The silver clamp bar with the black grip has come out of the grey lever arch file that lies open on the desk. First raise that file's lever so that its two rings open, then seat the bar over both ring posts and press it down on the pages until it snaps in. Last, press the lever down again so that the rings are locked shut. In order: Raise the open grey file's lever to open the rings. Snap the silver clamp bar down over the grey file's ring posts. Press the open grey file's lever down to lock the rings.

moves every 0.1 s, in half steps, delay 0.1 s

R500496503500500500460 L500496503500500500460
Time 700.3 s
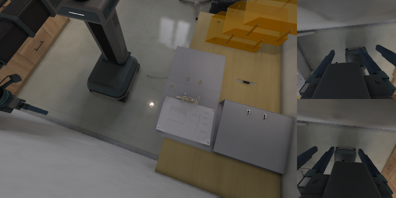C570 R335638305500600501405500531080e335576329 L369639294500600500405500531080e378576318

R513496502499498498460 L512496505500498500460
R532496504499492498460 L531496508497496500460
R559496508499486496460 L553496513496494498500
R577496511499484493466 L574496519495492497500
R591496512499480493500 L589496521495490497460
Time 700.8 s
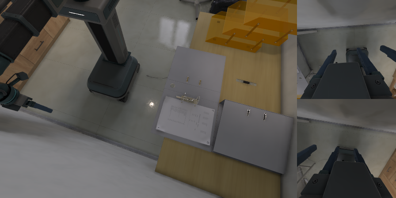C570 R344638305502600500403502524040e340576330 L377638296500600498404501528060e383576320

R603496513496478493500 L598496522493490498460
R607496512496476493500 L600496522493490498461
R607496512498476491500 L602496524492490496500
R607496512497476490500 L600496522493490495500
R605494513495476491500 L600496522495488497500
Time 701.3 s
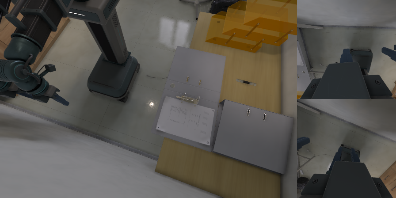C570 R372638308509600499400509503028e359576333 L404638301503600492402504518000e403576330

R605494513495478491500 L600494522493488498500
R605494513495478491500 L602494524492488496500
R605494513495476491500 L602494524492490496500
R605494513494476492500 L600494522493490498500
R605494513494478492500 L599494524493490498500
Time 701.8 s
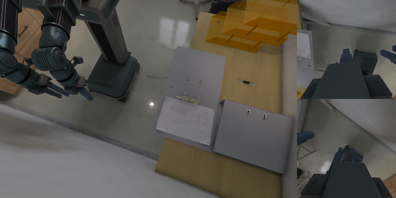C570 R401638311517599498403516480028e379576336 L432638307505599486401507508000e424576340

R605492513495478491500 L599494524492488496500
R605492513495478491500 L599494524492488496500
R605492513492478491500 L600494522493490498500
R605492513492478491500 L600494522493490498500
R605492513492478491500 L599494524493490498500
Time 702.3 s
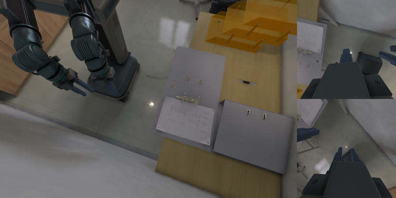C570 R430636314525597496411521459028e400576338 L459637312508598480400508497000e444576348

R604492511492478494500 L599492524493488498500
R604492511491480492500 L599492524493488498500
R604490511492480491500 L599492524493490498500
R604490514492478491500 L599492524493490498500
R604490514491478492500 L599492524492488499500
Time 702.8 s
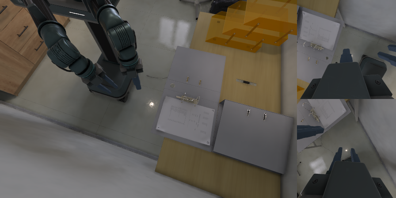C570 R459635317532595495423523441028e421576340 L487636318511596475401508487000e465576355

R605490513491480492500 L600490522492488499500
R604490511491480492500 L600490522492490499500
R604490511489478493500 L600492522492490499500
R604490511488478492500 L599492524492490499500
R605488513488478492500 L599490524492488499500
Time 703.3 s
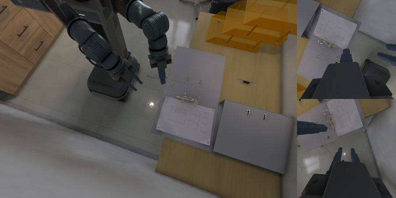C570 R488634320539592494438521425028e443576342 L515635323513594468403506476000e487576361

R603488513488480492500 L599490524492488499500
R604488511488480492500 L599490524492488499500
R604486511488478492500 L598490522492488499500
R604486511486478493500 L598490522493490501500
R597488512488480495500 L593490520493490501500
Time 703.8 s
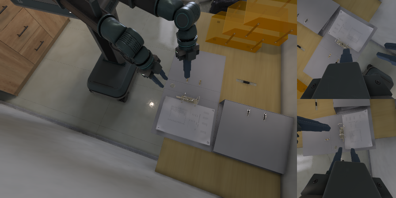C570 R516631323546588492456515412028e466576344 L542633329517591463406503466000e509576367

R586488511490482495500 L584490518493490501500
R566488507490486495500 L563490515494492500500
R548490507492488496500 L544490512494494500500
R528492505 L528492508
R513492502499498498500 L513494502
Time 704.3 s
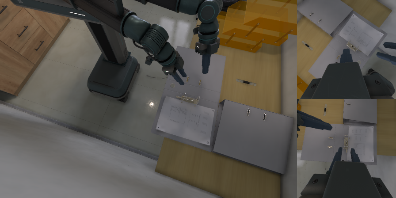C570 R536630325550586491469509405028e483576345 L560632333518589459409500459000e526576372

R504494502499498498500 L503494500
L498494501
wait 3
R498494501500500500503
R501494507
R503494510500498500500
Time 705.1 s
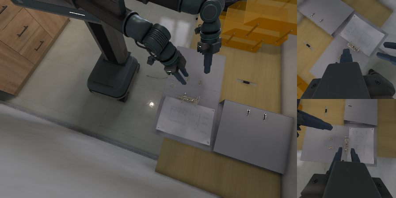C570 R537630325551586491470508405028e484576345 L561632333519589459409500459000e528576372

R503496510
hold
hold
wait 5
R498500501 L498500501
R498508501e502514499 L498508501e504514499
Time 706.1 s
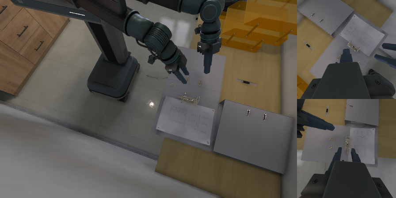C570 R538630326551586492471508405031e485576346 L561632333519589459409500459000e528576372

R498520501e502524499 L498520501e502524499
R498530501e502534499 L498530501e502534499
R498538501e503540497 L498538501e503540497
R498546501e506544498 L498546501e506544495
R498554501e510544497 L498554501e508544491
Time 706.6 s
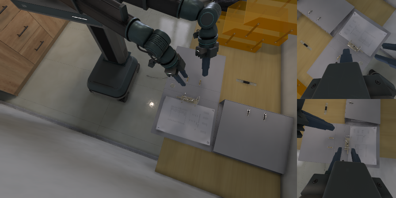C570 R538637326551586492471508405031e485583346 L561639333519589459409500459000e528583372

R498552501e510544497 L498552501e506544492
R498548501e503544497 L498548501e503544497
R497548500e503544497 L498548501e503544497
R497548500e503544497 L498548501e503544497
R498548501e503544497 L498548501e503544497
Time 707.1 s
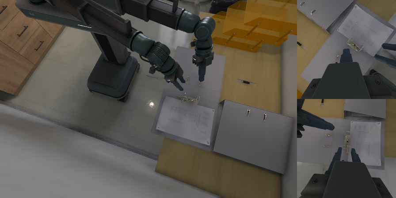C570 R538650326550587492471508405031e486595346 L561652333518590460409500459000e528595371

R498546501e502544499 L498548501e503544497
R498546501e502544499 L498548501e503544497
R498550501e504544499 L498550501e505544496
R498548501e504544499 L498550501e503544497
R498546501e503544497 L498548501e503544497
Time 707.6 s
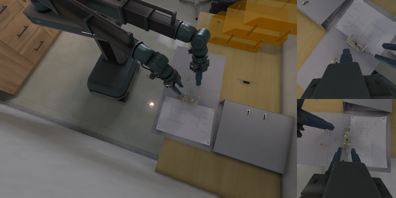C570 R538663326550587492471508405031e486608346 L561665333518590460409500459000e528608371

R498548501e503544497 L498548501e503544497
R498548501e504544499 L498548501e503544497
R498548501e504544499 L498548501e503544497
R498548501e503544497 L498548501e503544497
R498548501e503544497 L498548501e503544497
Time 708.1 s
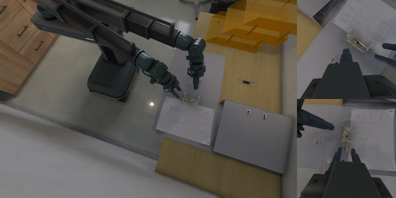C570 R538675326550587492471508405031e486620346 L561677333518590460409500459000e528620371

R498546501e503544497 L498548501e503544497
R498542501e499544498 L498542501e501544502
R500534500e494542500 L500534500e500542506
R500522500e497530500 L500522500e500530503
R498508501e500514500 L498508501e503514500
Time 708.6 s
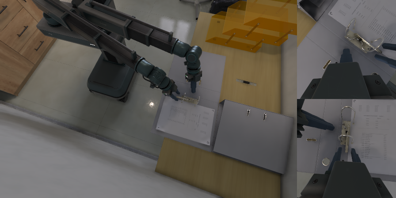C570 R538687326551586492471508405031e485633346 L561689333518589459409500459000e528633372

hold
hold
R500498503500500500497
R500498503501500502469
R500498503
hold
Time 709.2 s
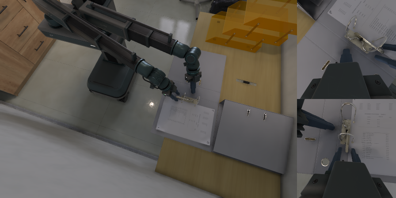C570 R538688327551586492471509405031e485634346 L562690333519589458409500459000e528634372

hold
hold
hold
R501494502499500498500
R501488502499500493500
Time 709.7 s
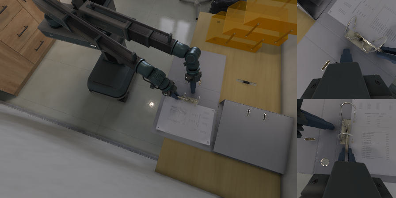C570 R538688327551586492470509405008e485634346 L562690333519589458409500459000e528634372

R501480502498502486500
R503472500497502481500
R506466500498500476500
R507460499498500473500
R510460497499502474500
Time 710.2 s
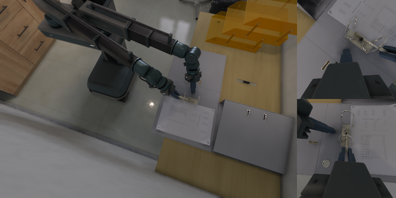C570 R538684327560579490470511405009e480634348 L562690333519589458409500459000e528634372

R513462497499500477500
R515462496499500477500
R515466496500500482500
R513474497501500486512
R507482499501500492500
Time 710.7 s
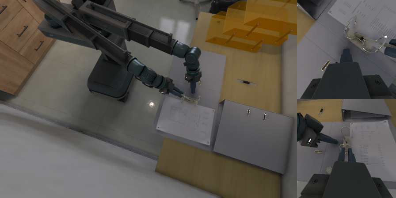C570 R542675325575565487470516406010e475634349 L562690333519589458409500459000e528634372

hold
hold
hold
hold
hold
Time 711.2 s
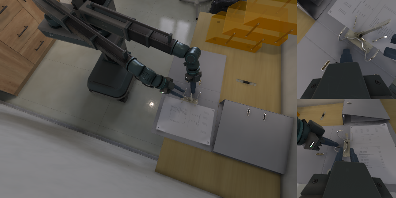C570 R543674325577562487470517406022e475634349 L562690333519589458409500459000e528634372

hold
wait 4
R500490500 L498494501
R500478500e502482499 L498480501e503482497
R498462501e500466500 L497462500e502466499
R497450503e500458500 L497452500e502458499
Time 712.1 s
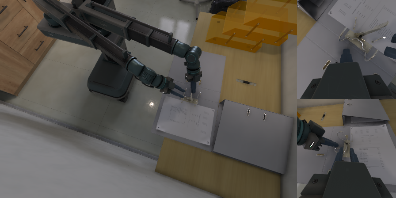C570 R543671325577562487471517406022e475633348 L562688333519589459409500459000e528633372

R497452503e500458500 L498452501e502458499
R498464501e502470499 L498464501e502470499
hold
hold
R497498500 L501498504
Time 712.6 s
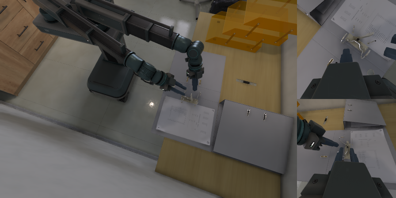C570 R543664325577562487471517406022e475624349 L561680333519589459409500459000e528624372

R486500496501502502500 L510496515
R471504491501506504500 L522496529500500500532
R454508486501508507500 L542496537502498499500
R442512481503510510500 L562496539503494495500
R434516478505514512500 L583498529512484487500
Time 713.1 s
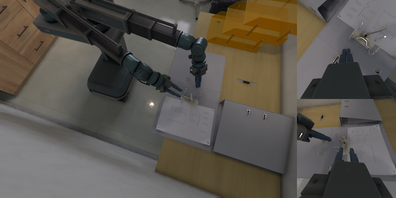C570 R536666323574565485466517408022e471624348 L569681339520589460409501458009e532624376

R427516476503516513500 L595498516519474479500
R424516475500516513500 L599494508517468480500
R425516474500516513500 L597492506510466487500
R427514476502516512500 L596492511502466496500
R425514474502516512500 L594494512494466502500
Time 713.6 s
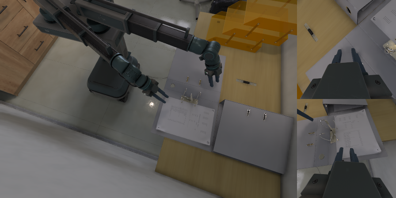C570 R517671316563574476451514414022e459624348 L594681343539589478424518437032e545624370

R425512474500516513500 L593494513490466506500
R425512474500516513500 L593496513488468508500
R424510475499516511500 L593496513490468506500
R424508475499518511500 L593494513490470503500
R423506474499518511500 L593494513490472503500
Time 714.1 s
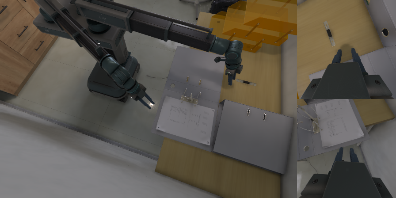C570 R497675309550580468437508423022e448624346 L620681346540590483446508416032e570624368

R425504474498518510500 L593494513491474502500
R434504478498516510500 L583494511494476502500
R442502481499514508500 L572494510496480501500
R454500486498510507500 L553492507497486500500
R468498490498506504500 L535492504497492500500
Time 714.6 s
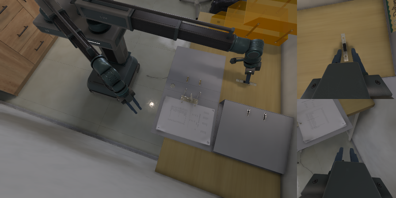C570 R479677302538583460426502433022e438624346 L643681349541590486466501406032e592624368

R482496494498504501500 L518492503
R492496496 L507494502500498500500
hold
hold
hold
hold
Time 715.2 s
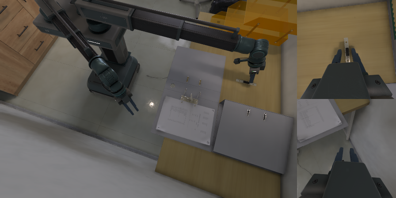C570 R476677301536584459424500435022e436624345 L646681349541590487469500405032e597624368

R498498501 L498494501
R498508501e503510500 L498504501e503510500
R498524501e504526499 L498520501e503526500
R498536501500500500500e504540499 L500534500e503540500
R498540501e503544500 L500536500e503544500
R498532501e504536499 L498528501e502536499
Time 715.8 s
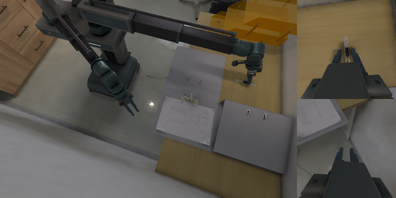C570 R476683301536584459424500435022e436629345 L647688349541590486469500405032e597629368

R498516501e504520499 L498512501e500520500
R498500501
L498492501
hold
hold
L498492501500500500468
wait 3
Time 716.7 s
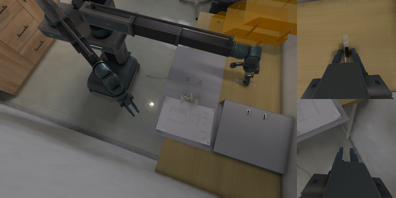C570 R476687301536584459424500435022e436634345 L646691349542590486469500405032e597634368

hold
hold
hold
hold
L494490502499500498500
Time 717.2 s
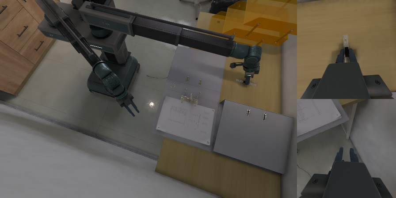C570 R476687301536584459424500435022e436634345 L646691349542590486469500405016e597634368

L480486507498500494500
L461480512495500488500
L442476515496500485500
L429478518497500487500
L420486523
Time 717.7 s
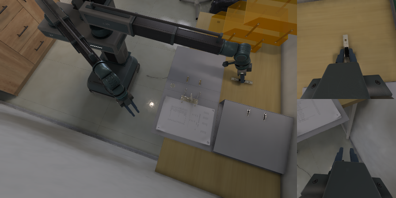C570 R476687301536584459424500435022e436634345 L637688352549586484469500405016e585634371

L414490526499500498500
L411492525
L409494525
L410494527
L414498526501500502500
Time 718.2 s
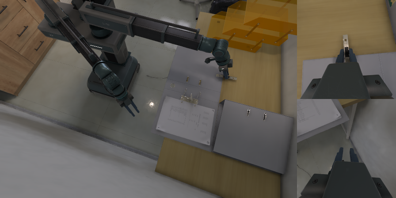C570 R476687301536584459424500435022e436634345 L613687359551584483469500405016e561634379

L422504522504500507500
L435508519503500510500
L452508515502500512500
L468504509502500509514
L485500504
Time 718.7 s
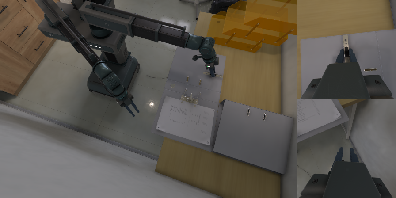C570 R476687301536584459424500435022e436634345 L596690364545588485468500405016e545634383

hold
hold
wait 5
L498494501
R498488501e504492499 L498486501e502492499
R498472501e504476499 L498472501e502476499
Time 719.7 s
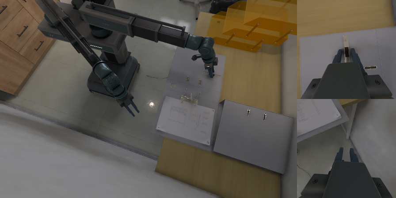C570 R476687301536584459424500435022e436634345 L595690364544589485468500405030e544634383

R498456501e503462500 L498454501e500462500
R498448501e501456502 L498446501e498456501
R498450501e502454499 L498448501e502454499
R500462500e503464497 L498460501e504464499
R500480500e503482497 L498478501e503482500
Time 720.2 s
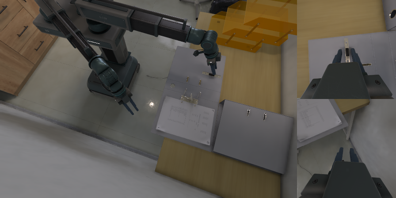C570 R476676301536584459424500435022e436624346 L595679364544588485468500405030e544624383

hold
hold
hold
hold
L498498501507510502518
L498502501514524504500
